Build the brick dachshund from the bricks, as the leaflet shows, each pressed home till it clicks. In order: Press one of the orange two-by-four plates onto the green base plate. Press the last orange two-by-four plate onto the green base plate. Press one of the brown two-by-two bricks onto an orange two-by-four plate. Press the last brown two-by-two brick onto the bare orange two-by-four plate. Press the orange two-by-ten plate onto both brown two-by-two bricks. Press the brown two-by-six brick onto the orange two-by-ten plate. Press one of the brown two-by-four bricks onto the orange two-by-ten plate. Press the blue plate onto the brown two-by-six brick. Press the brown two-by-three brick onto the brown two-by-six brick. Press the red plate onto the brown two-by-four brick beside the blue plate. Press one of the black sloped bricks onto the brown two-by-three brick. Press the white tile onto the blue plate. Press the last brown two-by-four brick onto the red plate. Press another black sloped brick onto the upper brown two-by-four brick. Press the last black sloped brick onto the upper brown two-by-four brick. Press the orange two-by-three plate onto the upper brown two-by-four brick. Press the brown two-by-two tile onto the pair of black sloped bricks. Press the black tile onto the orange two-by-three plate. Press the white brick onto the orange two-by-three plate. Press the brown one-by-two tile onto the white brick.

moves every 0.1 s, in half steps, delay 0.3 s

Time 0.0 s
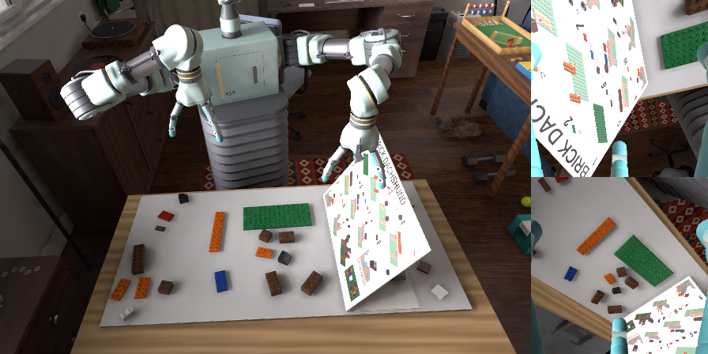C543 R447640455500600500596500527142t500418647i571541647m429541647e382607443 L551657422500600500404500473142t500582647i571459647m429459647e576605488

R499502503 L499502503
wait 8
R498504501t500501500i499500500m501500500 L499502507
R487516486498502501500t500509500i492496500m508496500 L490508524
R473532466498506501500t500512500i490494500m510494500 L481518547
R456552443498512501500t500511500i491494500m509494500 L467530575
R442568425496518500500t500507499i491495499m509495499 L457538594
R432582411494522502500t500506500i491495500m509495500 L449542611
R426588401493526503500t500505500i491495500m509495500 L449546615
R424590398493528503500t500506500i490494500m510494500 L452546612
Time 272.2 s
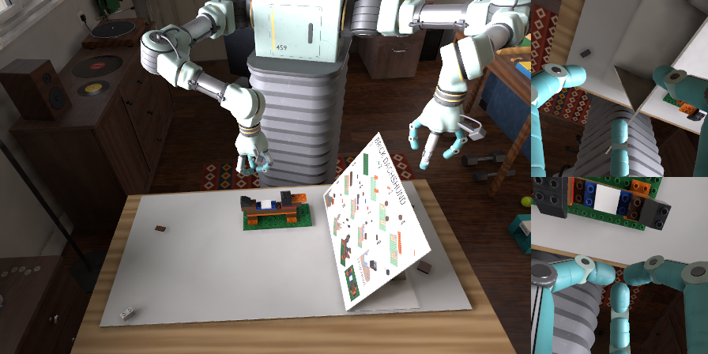C543 R482679449500600500403500525010t500487633i511507633m489507633e423595479 L593640414500600500447500415068t500543646i537479645m464479645e641580466

R390480553 L554634464500504500500t500503502i499501497m501501497
R394482552 L554646458t500503500
R407488546 L542652450497504499500t500500496
R421494538 L529656444497504499500t500495496i495503497m505503497
R439502530 L508656438t500498497i500499500m500499500
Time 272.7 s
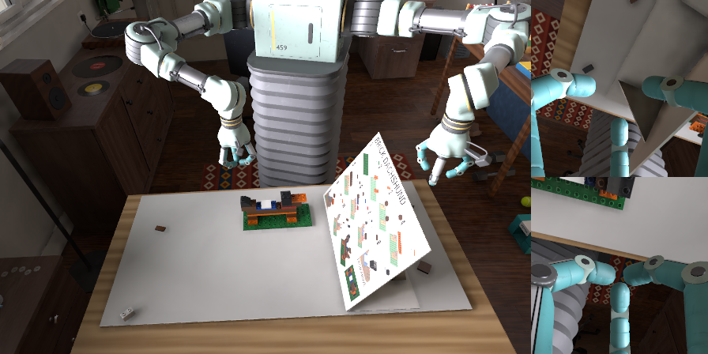C543 R462675458501600499403501525010t500487633i511507633m489507633e406591493 L603663407499600501445500416048t500535638i527485633m473485634e641589464

R457510522 L492652434i501499501
R475510513 L479640435498504501500m497498501e407578429
L475628441
L477610451m499500500
R500502504 L481592465
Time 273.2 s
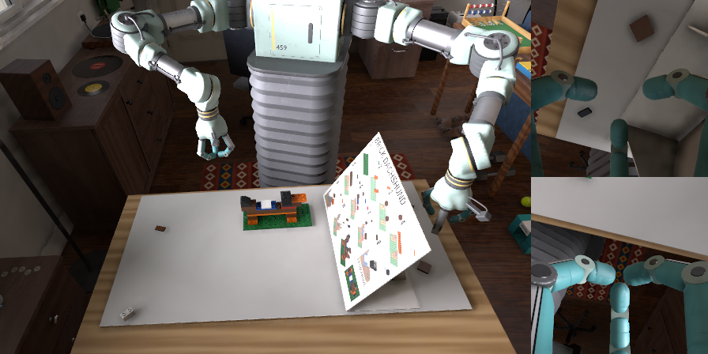C543 R450675464500600500403501525010t500487633i511507633m489507633e397590503 L605695394500600501443501418047t500532632i527484633m473484633e628604452

L487572479
L492554492
L497532499
hold
hold
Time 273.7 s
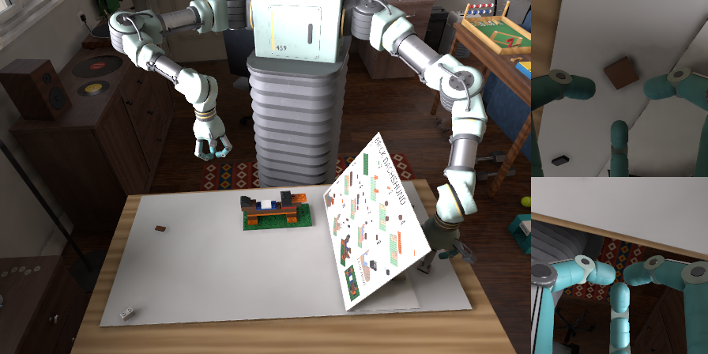C543 R450675464500600500403500525010t500487633i511507633m489507633e397590503 L602714387499600500442500418047t500532632i527484633m472484633e614618446

hold
L497514503499500498500
L496528502
L496538502
L499536503
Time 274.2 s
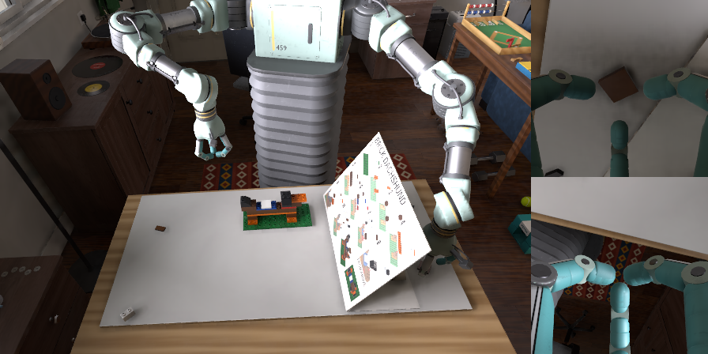C543 R450675464500600500403500525010t500487633i511507633m489507633e397590503 L602716386500600500442500418047t500532632i527484633m472484633e612620446

L499528503
L500518504
L499510503
hold
hold
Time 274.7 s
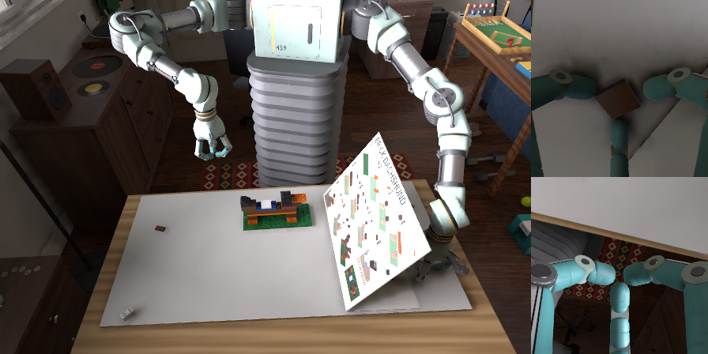C543 R450675464500600500403500525010t500487633i511507633m489507633e397590503 L601723386500600500442500418047t500532632i527484633m472484632e608626445

hold
Lt500497500i497502500m504502500
Lt500489500i490506500m510506500
hold
Lt500495500i496502500m504502500
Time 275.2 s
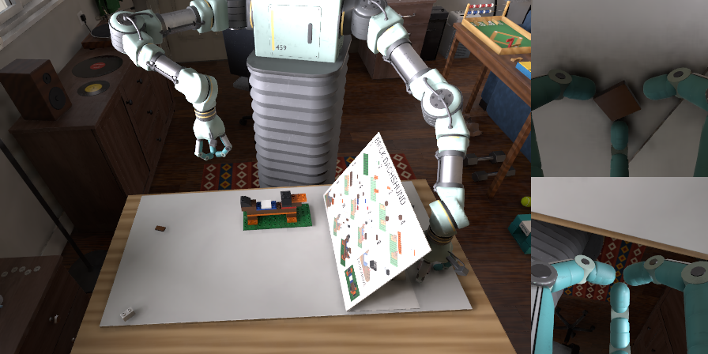C543 R450675465500600500403500525010t500487633i511507633m489507633e397590503 L601723386500600500442500418044t500530632i526485632m474485632e607626445

Lt500497500i501499500m499499500
Lt500501500i497501499m503501499
Lt500499499i494503498m506502498
Lt500499498i492504497m508504497
Lt500498498
hold
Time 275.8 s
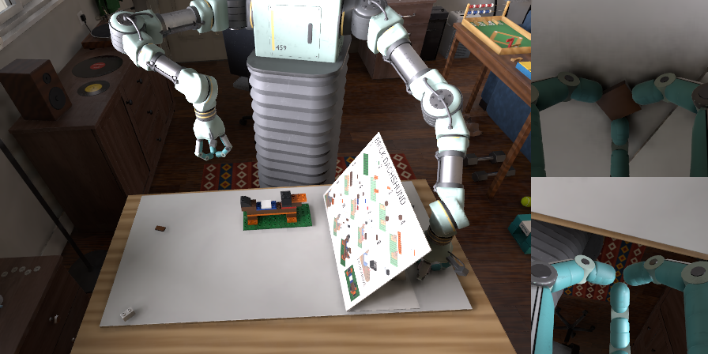C543 R450675465500600500403500525010t500487633i511507633m489507633e397590503 L601723386500600500442500418032t500522632i522488632m478488632e607626445

hold
L497496503
L497486503t500499500
L499466503
L502444504i492502496m508502496
L501414508
L504390514500502500500
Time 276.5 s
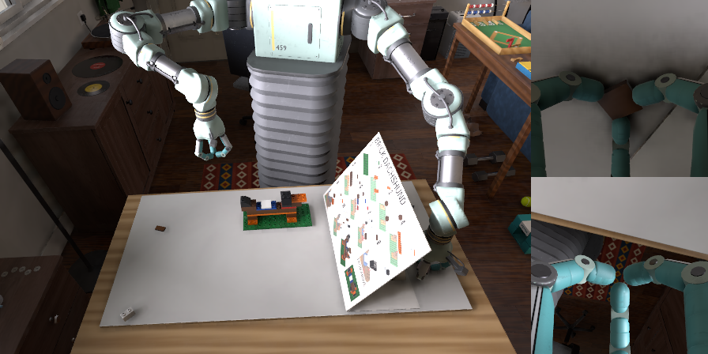C543 R450675464500600500403500525010t500487633i511507633m489507633e397590503 L601721386500600500442500418031t500522631i522489633m478489633e609625445

L505366522500504500500
L506352530500508500500
L502344536500510500500
L498342542502512499500
L490344548502512499500
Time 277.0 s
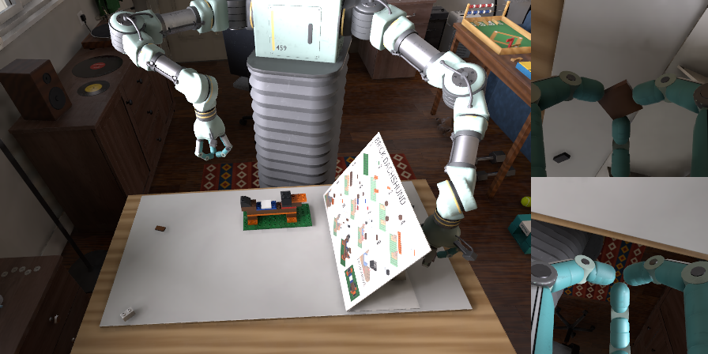C543 R450675464500600500403500525010t500487633i511507633m489507633e397590503 L602699388500600499441499420031t500522631i522489633m478489633e622607448

L481348552502516499500
L465352556502518499500e529424533
L450360560502520499500e518428527
L423378565502522499500e501434513
L400402566502526499500e487444499
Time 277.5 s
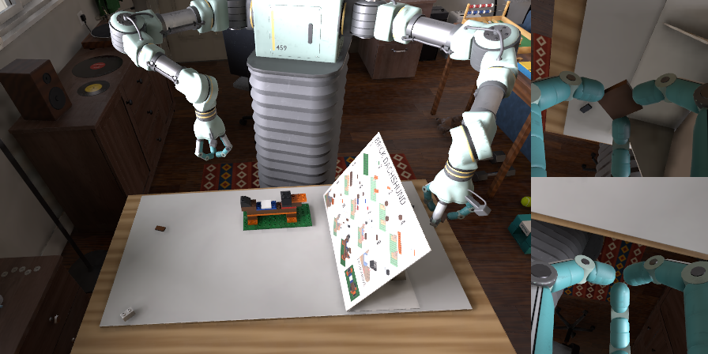C543 R450675464500600500403500525010t500487633i511507633m489507633e397590503 L601670397500600499434499425031t500522631i522489633m478489633e635589457

L376440566502528499500e464458476
L359474562503530501500e445472458
L352510556503530501500i491502496e432482446
L350534551501532502500e416496436
L352552545500532500500t500499500
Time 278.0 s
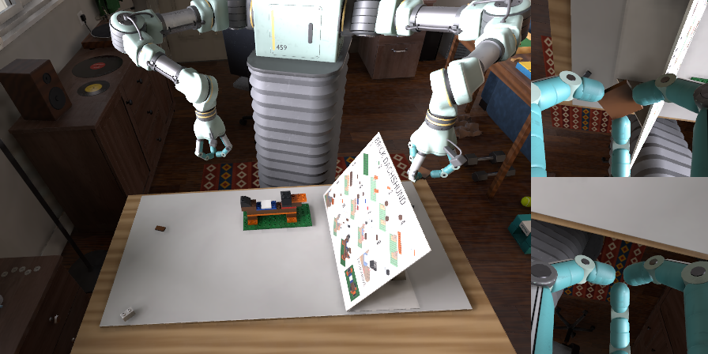C543 R450675465500600500403500525010t500487633i511507633m489507633e397590503 L583648410501600499422500438031t500522631i522489633m478489632e632579457

L356566544500532500500
L360576544501534502500
L364582543501534502500
L368586543501534502500
L370590542499532503500m509502496
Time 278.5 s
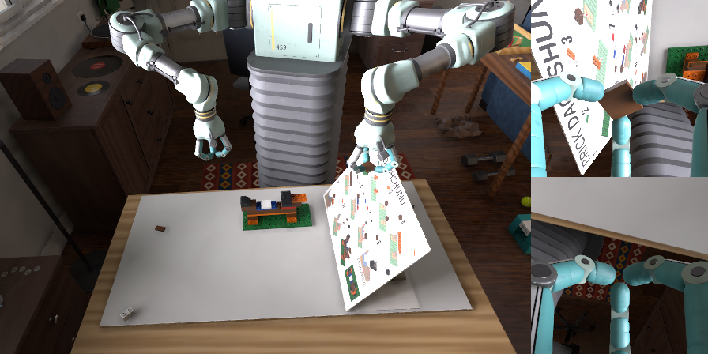C543 R450675464500600500403500525010t500487633i511507633m489507633e397590503 L550658421501600500409501459031t500522632i522489633m478489633e613580444

L373592545499532503500
L378592545499530503500
L389586545500528500500
L403580543500524500500
L419570541498518501500
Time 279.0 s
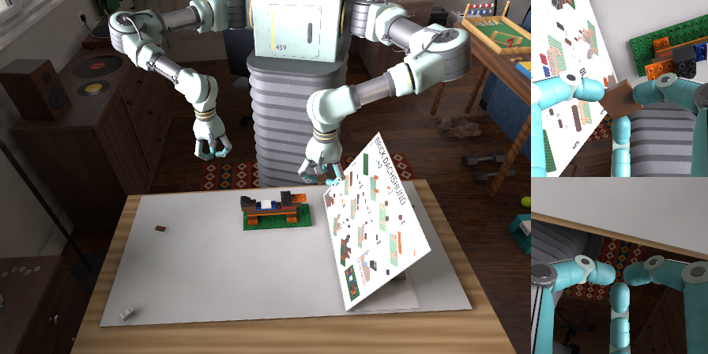C543 R450675464500600500403500525010t500487633i511507633m489507633e397590503 L523676430500600500402500482031t500522632i522489633m478489633e588592435

L437560535499514503500
L459548526499510503500t500499500
L477538518
L493526509
L500514504i491502495
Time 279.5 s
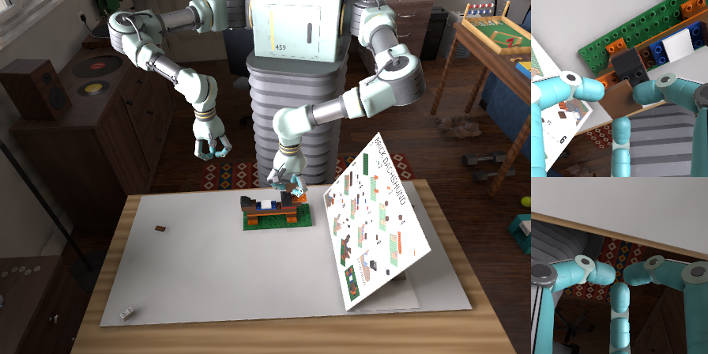C543 R449675465500600500403501525010t500487633i511507633m489507633e397590503 L506690438500600500400500495031t500522632i522489633m478489633e570602434

hold
hold
hold
hold
hold
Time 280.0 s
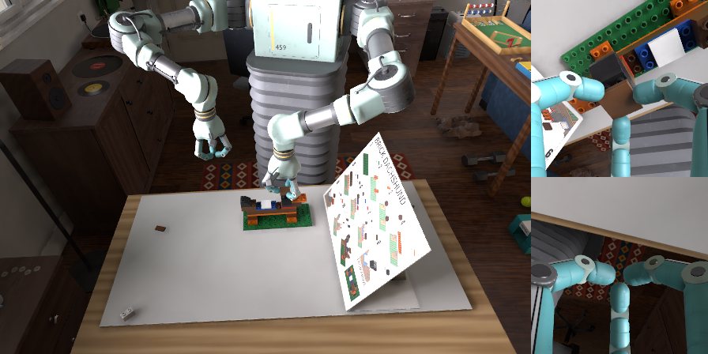C543 R449675465500600500403501525010t500487633i511507633m489507633e397590503 L505693439500600500400500496031t500522632i522489632m478489633e568605434

L504502500
L506502500
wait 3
L503504503497500503500m509501495
L503508503496500506500
L503512503497500508500
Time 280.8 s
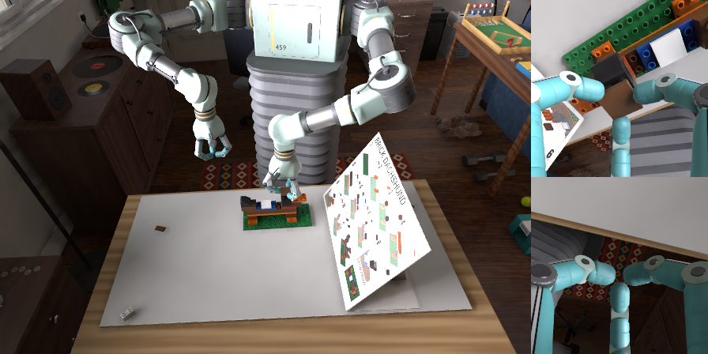C543 R449675465500600500403500525010t500487633i511507633m489507633e397590503 L505693438500600500400500496031t500522632i522489632m478489633e569605434

L503514503i491501496
L503512503
L503510503
hold
L501506502
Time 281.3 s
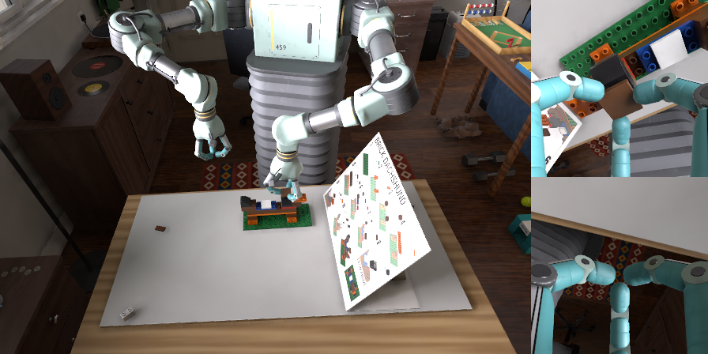C543 R450675465500600500403500525010t500487633i511507633m489507633e397590503 L506696439496600498400496496031t500522632i522489632m478489632e571607434

L500506500
hold
hold
L503504501
hold
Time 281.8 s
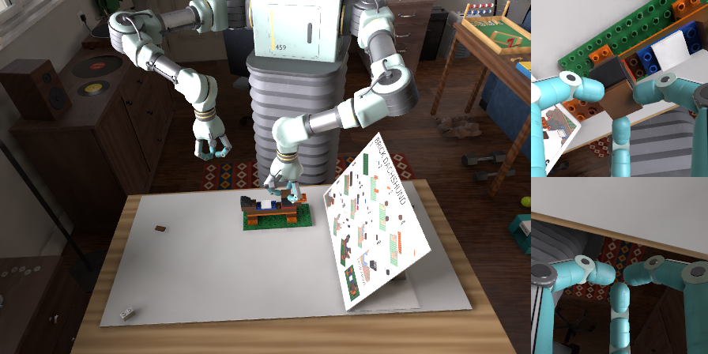C543 R449675465500600500403500525010t500487633i511507633m489507633e397590503 L506696438496600498400496496031t500522632i522489632m478489632e571607434

hold
Lt500499500i495501498m505501498
L503500501t500501500i500500501m501500500
Lt500502500i501499500m499499500
L502498504t500503500i503498500m497498500
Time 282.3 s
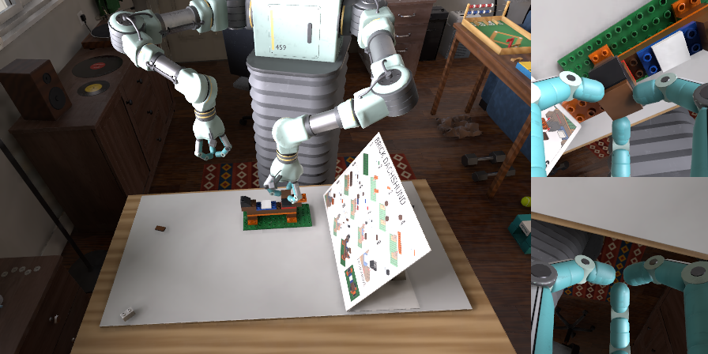C543 R449675465500600500403501525010t500487633i511507633m489507633e397590503 L506696438496600498400496496033t500523632i522489633m477489632e571608434

L502496504501500497500t500504500i504498500m496498500
L502490504502500495500t500507500i505497500m495497502
L501486502502500495500t500506500i504497500m497497500
L501486502502500495500t500504500
L501490502
L501496502501500497500t500501500i500499500m500499500
hold
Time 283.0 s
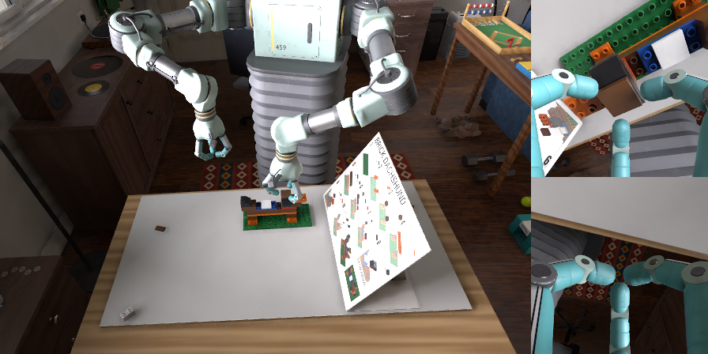C543 R450675465500600500403500525010t500487633i511507633m489507633e397590503 L506695439499600499400499496046t500530632i528485633m472485633e569606434

hold
Lt500497500i496502500m504502500
Lt500489500i490506500m510506500
Li489506500m510506500
Lt500489500i489506500m510506500
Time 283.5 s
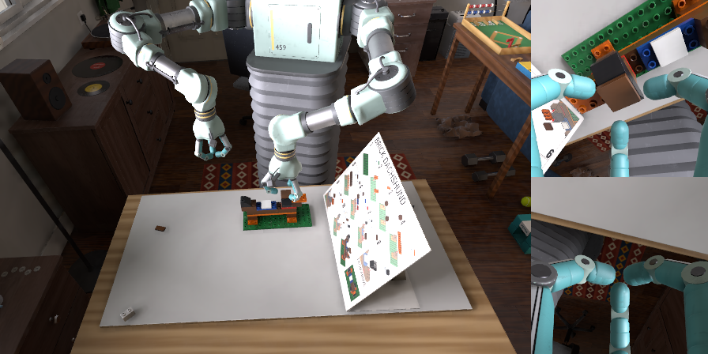C543 R449675465500600500403500525010t500487633i511507633m489507633e397590503 L506694439500600500400500496047t500532632i528484633m472484632e569605434

Lt500490500i495503499m509505500
Li495503499m504502500
Lt500499500i496502500m504502500
L501504502i499500500m501501500
L501506502t500499498i496502497m505503497
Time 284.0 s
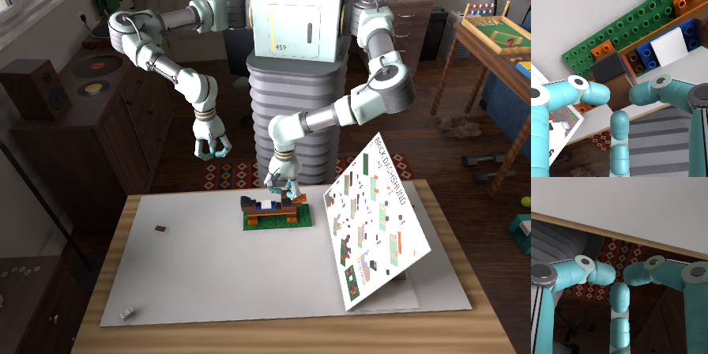C543 R449675465500600500403501525010t500487633i511507633m489507633e397590503 L506694439500600500400500496016t500515633i515491633m486492633e569605434

L501510502t500498500i499501500m501500500
L503514501t500498499i497502498m503501498
L503516501t500496498i494503497m505503497
L503516503t500500501i501500501m499500501
L503516503
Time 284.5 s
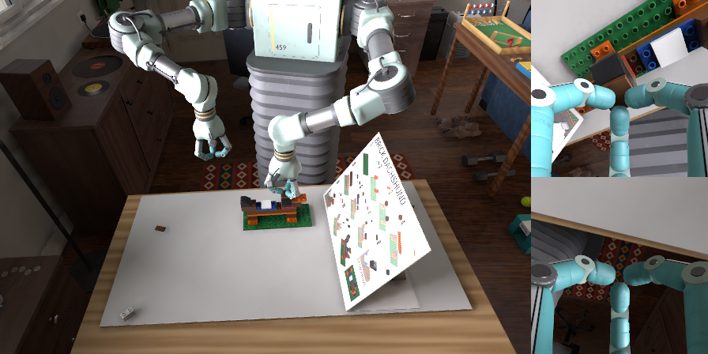C543 R449675465500600500403501525010t500487633i511507633m489507633e397590503 L505695439500600500400500496009t500513632i511494631m490494632e568606434

L503520503i504498503m496498503
L503524503t500503503i504498504m495497504
Li504498504m495497504
Lt500504504i505498504
Lm494497505
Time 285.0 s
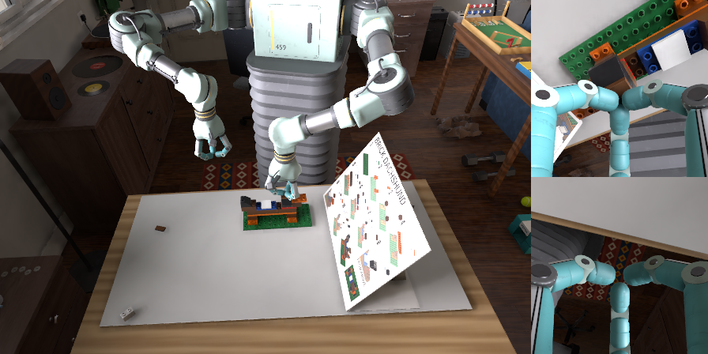C543 R449675465500600500403501525010t500487633i511507633m489507633e397590503 L505696439500600500400500496005t500511630i509495630m492495630e568607434

L503518503t500505505i506497505m493497505
L503508503
L503494503t500506506i507497506m492496506
L505480502
L504468505m494497504
L507458510i502499501m498499501
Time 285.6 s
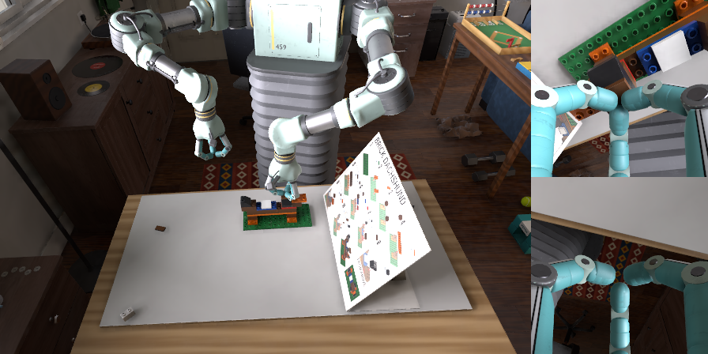C543 R450675465500600500403500525010t500487633i511507633m489507633e397590503 L505696439500600500400500496007t500511631i510494631m490494631e568607434

L510454518t500498498i497501498m503502498
L510468518t500497497i496502497m505503497
Lt500497497
hold
L503500501
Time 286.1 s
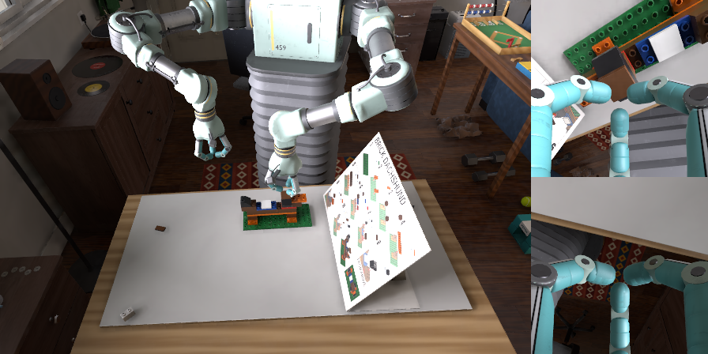C543 R449675465500600500403501525010t500487633i511507633m489507633e397590503 L506688440500600500400500496014t500515634i513492634m486492634e570601434

hold
hold
L518480507500494500500t500508500i507496500m493496500
L536458513500486500500t500517501i514492499m486492499
L566432513500476500500t500517500i515491500m485491500
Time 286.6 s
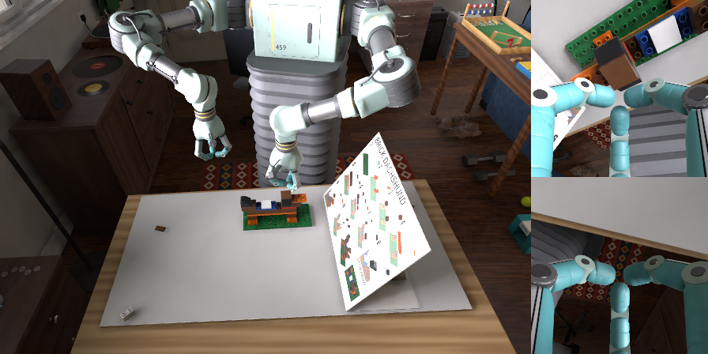C543 R449675464500600500403501525010t500487633i511507633m489507633e397590503 L507688440500600500400500496010t500513633i512493633m488494633e570601434

L590418512500470500500i510494500
L612408503500466500500m495497500
L621404494500464500500
L629406482500460500500e637430542
L632410474500460500500
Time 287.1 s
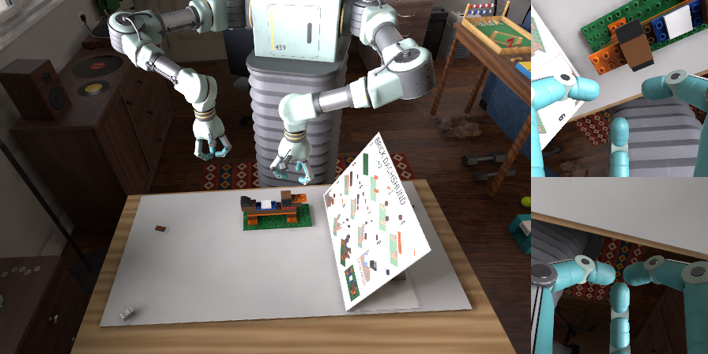C543 R449675465501600500403501525010t500487633i511507633m489507633e397590503 L517677442500600500401500483046t500532633i526485633m473485633e585592434

R501502502 L634416463502458499500
L633422455501458497500
L633430446501458497500
L635440439499458498500
L637450433500456500500
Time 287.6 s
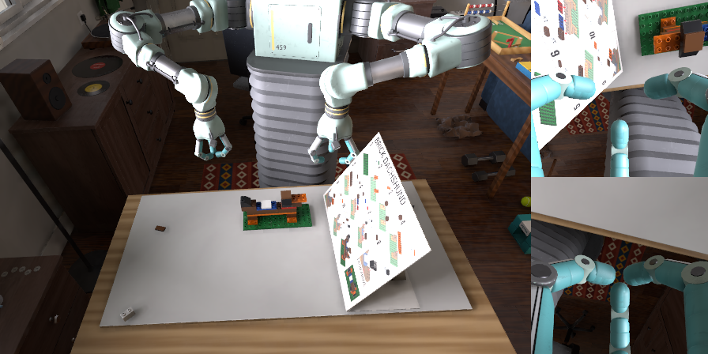C543 R450675465500600500403500525010t500487633i511507633m489507633e397590503 L547656435500600500412500453048t500532633i527484633m472484633e614580445

L639462428500456500500
L640480425499456498500
L641502427499458498500
L637532438499460498500
L628564454499460498500e534532529
